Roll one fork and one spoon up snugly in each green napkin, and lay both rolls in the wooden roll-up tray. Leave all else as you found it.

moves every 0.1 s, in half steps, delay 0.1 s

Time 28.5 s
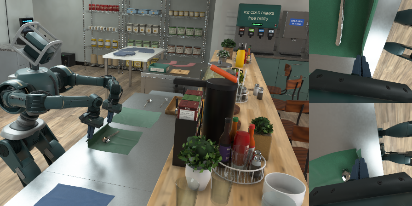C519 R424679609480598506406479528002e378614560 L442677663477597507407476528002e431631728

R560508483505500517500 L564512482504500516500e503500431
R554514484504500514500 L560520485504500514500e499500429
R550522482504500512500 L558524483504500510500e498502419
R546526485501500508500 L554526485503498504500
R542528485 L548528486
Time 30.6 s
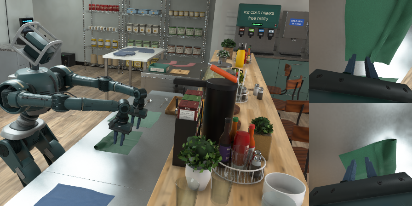C519 R464682597494600502404494528026e393622583 L481682652494600502404494529026e429629702

R516504496
hold
hold
hold
hold
R508522497 L498524502
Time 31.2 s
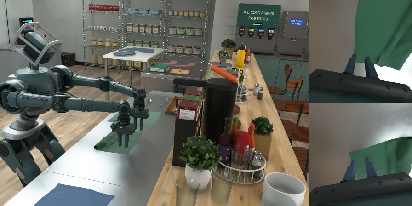C519 R468683596500600500404500528026e393622583 L484683651500600499404500529026e429629702

R516542496 L496544503502500500500
R514544498498500502500 L496544503e499516506
R506528499 L498528500e499504504
R500512500 L500512500e498502500
hold
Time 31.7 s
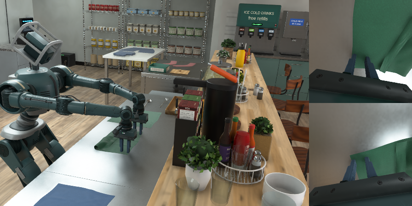C519 R470691595500600500404500528026e395628590 L484690651500600500404500529026e429632703

hold
R500508498500500500500
R502510498500500500494 L500510500500500500494
hold
R500510500500500500500 L500510502502500502494
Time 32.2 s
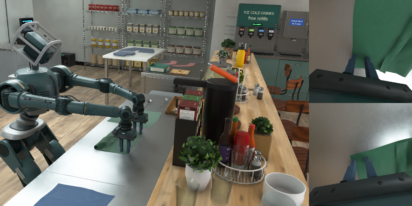C519 R470691595501600500404501528024e395628590 L484690651501600500404501529022e429632703

R498510500500500500494
L500510500500500500494
R500510500500500502495
L500510502502500502497
R500510500500500500497 L500508502502500502500
